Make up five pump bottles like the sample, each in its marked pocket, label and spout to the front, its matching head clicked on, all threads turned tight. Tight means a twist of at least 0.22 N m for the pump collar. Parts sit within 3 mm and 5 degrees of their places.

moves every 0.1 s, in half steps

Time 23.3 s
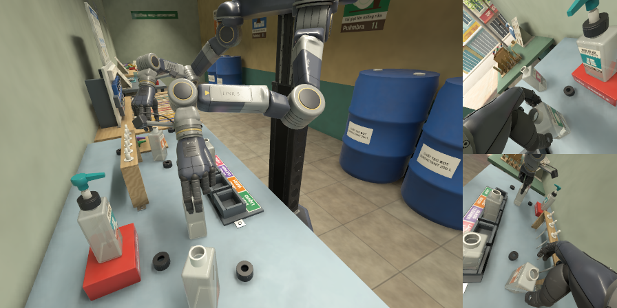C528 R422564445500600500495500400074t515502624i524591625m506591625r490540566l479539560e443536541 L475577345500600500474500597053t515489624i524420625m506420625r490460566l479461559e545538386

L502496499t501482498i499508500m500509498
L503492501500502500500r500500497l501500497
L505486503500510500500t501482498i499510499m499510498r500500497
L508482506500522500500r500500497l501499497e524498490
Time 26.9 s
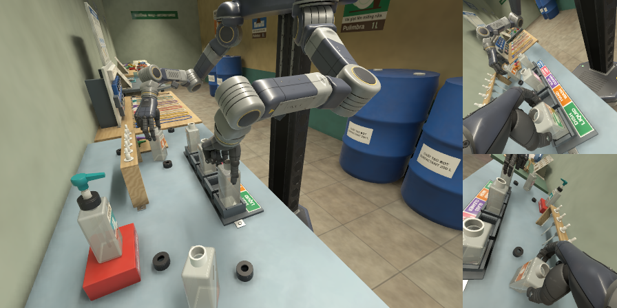C528 R422576445501600500497500400059t515511624i524584625m506584625r490540567l479539560e448541541 L496573365500600500541500409051t515487624i523421625m506421625r490457556l478458551e569526375

R501506502i500495500m500495500 L501514502t501486499i500506500m500507499
R501500502t499499500i500495500m500495500 L501502502t500495500i500502500m500502500
Rt500501500i500499500m500499500 L503498501t500501500i500499500m500499500
Rt500508500i500498500m500498500r500500498l500500499 L503498501t500502500i500498500m500498500
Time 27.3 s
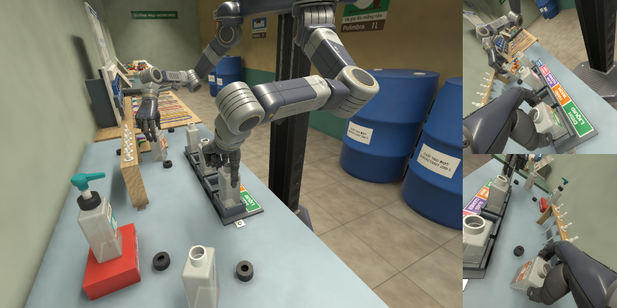C528 R422577445500600500497500400054t515511624i524580625m506580625r490540567l479539560e448542541 L496575365500600500541500409053t514488625i524420626m506420626r490457556l478458551e569527375

Rt501516499i499496500m500496499r500500497l501500497 L503494501t500503500i500497500m500497500
Rt501519497i499493499m500493498r500500497 L501482502t500504500i500496500m500496500
Ri499492499r500500497l501501497 L500466500500498500500t500507500i500492500m500492500r500502504l500501504
R501496502t501517497i499490499m500490498r500500497l501500497 L499448490500488500500t500505500r500501503l500501503e505478488
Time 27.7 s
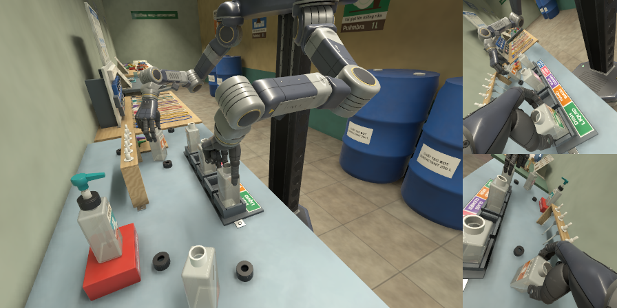C528 R422577445500600500497500400051t515515624i524581625m506581625r490540563l479539557e448542541 L496571364500600500542500409063t514493625i524415626m506415626r490458557l478459552e569526375

R502492499r500500497l500500498 L498440480500474500500i500496500m500496500r500502506l501502506e513474488
R509482495498498501500r500500497l500500498 L496450461500452500500r500501504l500501503
R517472486498496501500r500500497l500500498e483484493 L492466448500434500500i500499500m500499500l500500503
R535458470500494500500 L492484440500424500500r500500502l500500502
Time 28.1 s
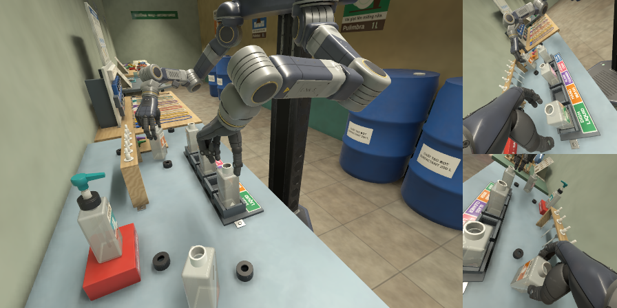C528 R423573444500600500498500400051t516514624i523580625m506580625r490540559l479540554e446540541 L494561356501600501569500428070t514496624i524411626m506411625r490460562l478460557e574523374

R552444452500490500500r500501498l500501498 L491494436498420501500r500500502
R567440439500486500500 L490498434498418501500r500500502e526508509
R573438433500486500500 L490500434498418501500t501501500i500499500m500499500r500500502l501500501e523504507
R575438433500486500500r499501499l500501499 L491500436498418501500r500500502e516504505
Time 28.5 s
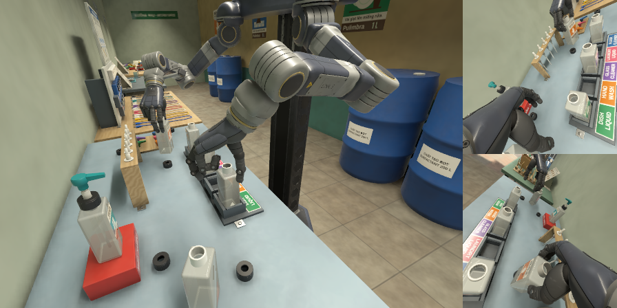C528 R437561431500600500507500400051t516514624i523580625m506580625r490541558l479541552e439534530 L492560342501600501598499481071t515496624i524410626m506410625r490460565l478461559e579524375

R575438431500484500500 L491500436498418501500e508504504
R575440431500484500500 L491500436498418501500e499498498
R575438433497486499500i500491499r500501499 L491500436498418501500
R575440433497486499500 L489498437498418501500
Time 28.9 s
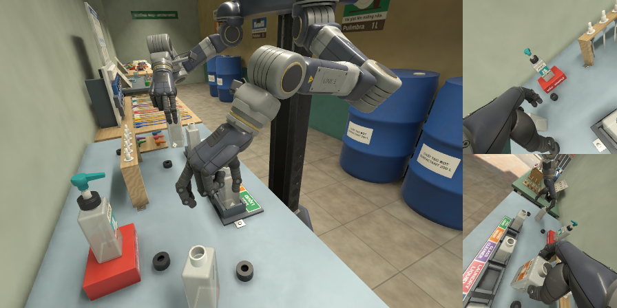C528 R453548416500600500518500402051t516514624i524580625m506580625r490542557l478541551e434525512 L490560327500600501591499541072t515497625i524410626m506410625r490460566l479460559e580524375

R575442431500484500500e501450408 L489500438497418499500
R577450430500484500500e509450407 L487502439497418499500
R579464429498484501500e521460412 L487502437497418499500t500501500i500499500m500499500
R577494432497484499500e530480422 L489508438497422499500
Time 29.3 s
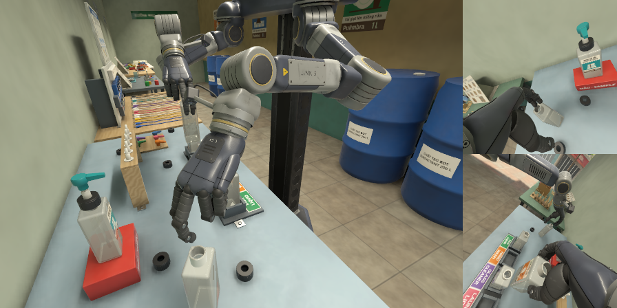C528 R470538400500600501530501405051t516514624i524580625m506580625r490542556l478541551e436515492 L487561313500600501550499586072t515497625i524409626m506409625r490460566l479460559e570521372

R570526436497486499500 L491514444497428499500
R555560449498490501500 L494516460497444499500
R543584464498492501500 L495510476497464499500
R530592476498494501500 L497504490497482499500
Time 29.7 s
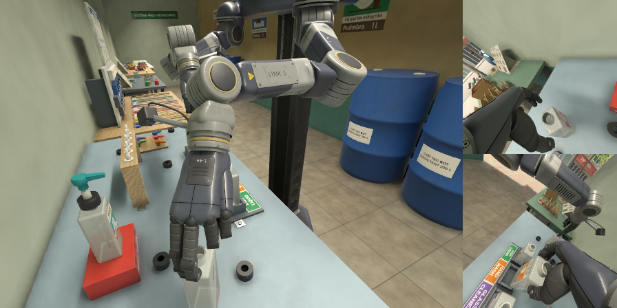C528 R483549387500600501538500408051t516514624i524580625m506580625r490542556l478541551e444518481 L486564303499600501511499599074t515498625i524409626m506409625r490460566l479460559e557518371

R521588485498496501500e524534495
R512570492
R505546496 L501500504499500498500
R503520501 L501500504
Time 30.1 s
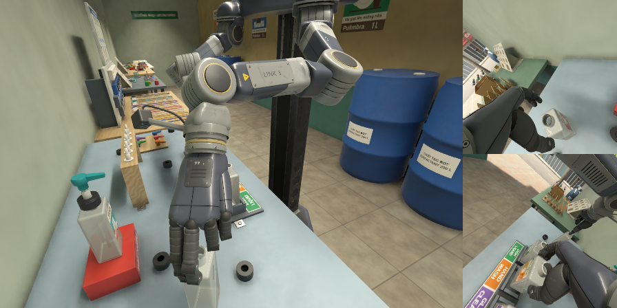C528 R486564384500600500540500408051t516514624i524580625m506580625r490542556l478541551e448524480 L486564302500600500508500600074t515498625i524409626m506409625r490460566l479460559e555517371

R501504504
hold
hold
R501498502500498500500
hold
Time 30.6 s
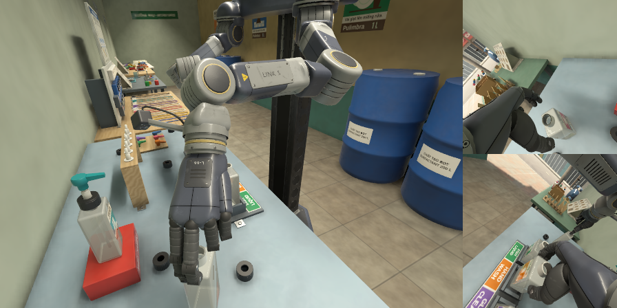C528 R486565384500600500541500409051t516514624i524580625m506580625r490542556l478541551e449525480 L486564302500600500508500600074t515498625i524409626m506409625r490460566l479460559e555517371

L500496506
R499498504 L498496507
hold
hold
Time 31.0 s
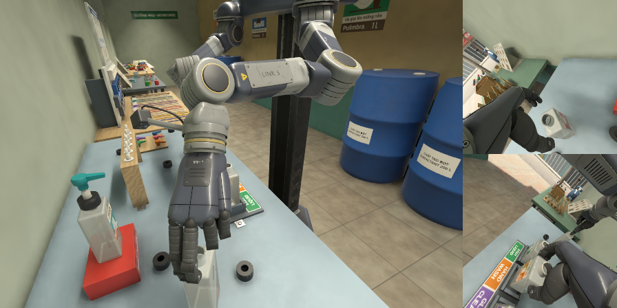C528 R486565384500600500541500409051t516514624i524580625m506580625r490542556l478541551e449525480 L485564303500600500508500600074t515498625i524409626m506409625r490460566l479460559e555517371

hold
R504504505 L501508502500502500500t500498500i500502500m500502500
R504510507 L499522503500504500500t500495500
R502520506 L499538504t500498500
